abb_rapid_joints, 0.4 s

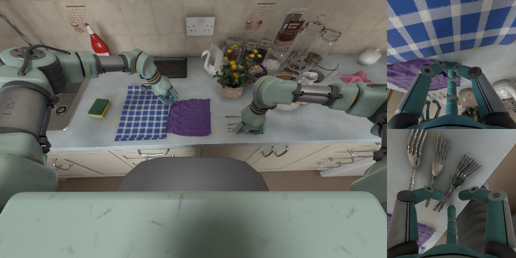R joints 77 50 -97 120 103 -95 -77, 406 -231 934, -1 0 -100, -100 5 1, 31, tips 0 -24 133, 20 12 132, -20 12 132. L joints 86 29 -111 79 -90 57 49, 581 102 934, 7 -37 -93, 93 36 -8, 0, tips 0 5 148, 7 -4 147, -6 -2 148. Torso joints 468. Base. Head 0 60. Camera 94 -1 1486, 50 0 -87, 0 -100 0
T_ROB_R: MoveAbsJ [77.2,50.3,-97.4,119.9,102.8,-95.2,-76.6], vmax, fine, tool0;
T_ROB_R: g_MoveTo 30.9;
T_ROB_R: Set_thumb [0.0,-23.7,133.0];
T_ROB_R: Set_index [20.1,11.8,132.4];
T_ROB_R: Set_middle [-20.1,11.9,132.4];
T_ROB_L: MoveAbsJ [86.4,28.9,-110.6,78.8,-89.7,56.8,49.5], vmax, fine, tool0;
T_ROB_L: g_MoveTo 0.0;
T_ROB_L: Set_thumb [0.0,5.4,147.7];
T_ROB_L: Set_index [7.0,-4.3,146.7];
T_ROB_L: Set_middle [-6.1,-2.2,148.5];
Set_torso [467.6];
Set_base [0.0,0.0,0.0];
Set_head [-0.1,59.9];

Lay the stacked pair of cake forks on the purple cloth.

T_ROB_R: MoveAbsJ [76.0,49.9,-97.5,119.4,101.4,-94.5,-76.6], vmax, fine, tool0;
T_ROB_R: g_MoveTo 31.1;
T_ROB_R: Set_thumb [0.0,-23.6,132.9];
T_ROB_R: Set_index [20.1,12.1,132.7];
T_ROB_R: Set_middle [-20.0,12.0,132.7];
T_ROB_L: g_MoveTo 56.6;
T_ROB_L: Set_thumb [0.0,-29.7,119.6];
T_ROB_L: Set_index [-32.5,19.4,105.8];
T_ROB_L: Set_middle [35.8,21.0,102.5];
Set_base [-0.1,0.0,0.0];
